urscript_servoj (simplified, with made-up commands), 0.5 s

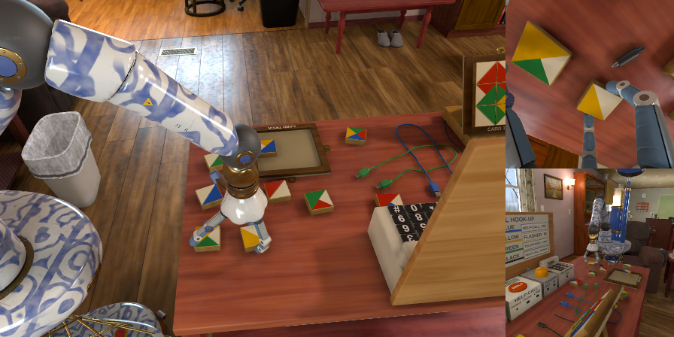R joints -13 40 9 99 -7 42 6, 511 175 803, 0 0 -100, 94 33 0, 109, tips 0 -112 126, 33 17 148, -33 17 148. Torso joints 477. Base. Camera 598 -259 1426, -11 71 -69, 99 11 -4
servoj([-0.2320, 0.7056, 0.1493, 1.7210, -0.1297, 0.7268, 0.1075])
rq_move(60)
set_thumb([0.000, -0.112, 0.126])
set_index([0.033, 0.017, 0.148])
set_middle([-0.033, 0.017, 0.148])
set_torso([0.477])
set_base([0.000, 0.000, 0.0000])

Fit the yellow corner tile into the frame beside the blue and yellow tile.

servoj([-0.2216, 0.6069, 0.1613, 1.6945, -0.1073, 0.8532, 0.0898])
rq_move(87)
set_thumb([0.000, -0.111, 0.127])
set_index([0.026, 0.016, 0.147])
set_middle([-0.026, 0.016, 0.147])
set_base([0.000, 0.000, -0.0002])
